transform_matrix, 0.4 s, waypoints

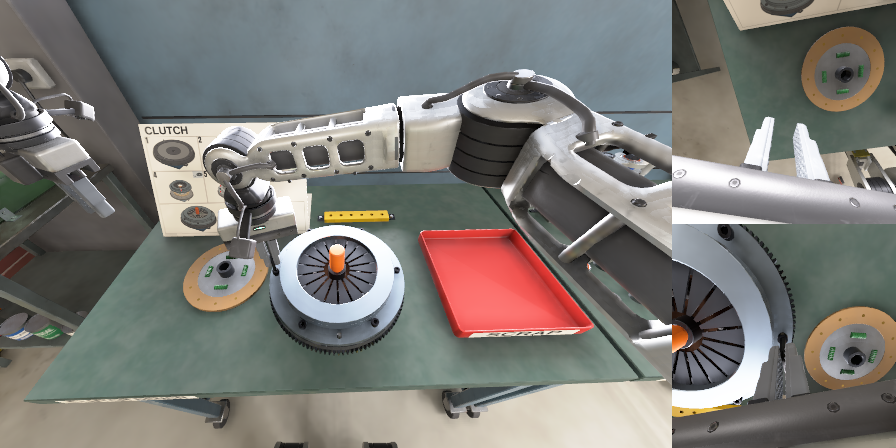R 377 123 141, 0 0 -100, -33 95 0, 5. L 419 419 233, 0 0 -100, -34 -94 0, 24. Base. Head 0 45. Camera 121 0 489, 71 0 -71, 0 -100 0
right matrix: -0.945 -0.326 -0.004 0.377 -0.326 0.945 -0.003 0.123 0.004 -0.002 -1.000 0.141; gripper: 0.005
left matrix: 0.939 -0.343 -0.004 0.419 -0.343 -0.939 -0.002 0.419 -0.003 0.003 -1.000 0.233; gripper: 0.024
base: 0.000 0.000 0.000
head: 0.001 0.786

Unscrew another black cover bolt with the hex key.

right matrix: -0.954 -0.299 -0.004 0.377 -0.299 0.954 -0.002 0.123 0.004 0.000 -1.000 0.144; gripper: 0.000
